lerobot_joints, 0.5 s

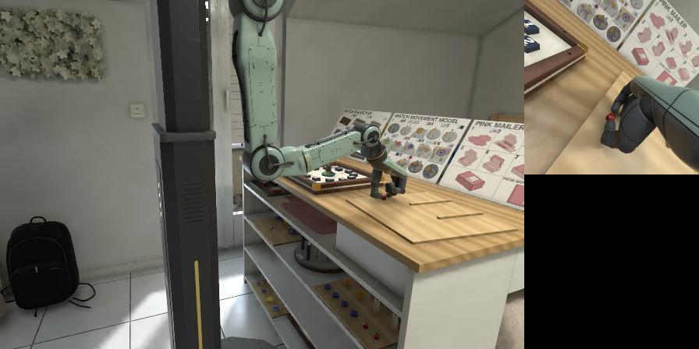R joints 3 -3 109 1 -70 -2, 560 2 13, 0 0 -100, 100 -1 0, 10, tips 22 36 129, 24 77 131, 8 52 89, -13 49 80. Torso joints 725. Base. Camera -231 -804 371, 37 90 -25, 93 -38 0
{"j1.pos": 2.7, "j2.pos": -2.6, "j3.pos": 109.2, "j4.pos": 1.5, "j5.pos": -69.6, "j6.pos": -2.2, "grip.pos": 9, "thumb_x.pos": 22.5, "thumb_y.pos": 35.6, "thumb_z.pos": 128.8, "index_x.pos": 23.8, "index_y.pos": 76.9, "index_z.pos": 130.8, "middle_x.pos": 8.0, "middle_y.pos": 52.5, "middle_z.pos": 89.3, "ring_x.pos": -13.3, "ring_y.pos": 48.6, "ring_z.pos": 80.0, "t1.pos": 724.6, "forward.pos": 0.0, "left.pos": 0.0, "turn_left.pos": 0.0}

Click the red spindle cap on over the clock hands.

{"j1.pos": 2.7, "j2.pos": -2.8, "j3.pos": 108.4, "j4.pos": 1.5, "j5.pos": -68.6, "j6.pos": -2.3, "grip.pos": 1, "thumb_x.pos": 22.5, "thumb_y.pos": 40.5, "thumb_z.pos": 128.5, "index_x.pos": 24.2, "index_y.pos": 69.0, "index_z.pos": 130.9, "middle_x.pos": 8.0, "middle_y.pos": 53.2, "middle_z.pos": 89.4, "ring_x.pos": -13.3, "ring_y.pos": 48.6, "ring_z.pos": 80.1, "t1.pos": 724.6, "forward.pos": 0.0, "left.pos": 0.0, "turn_left.pos": 0.0}
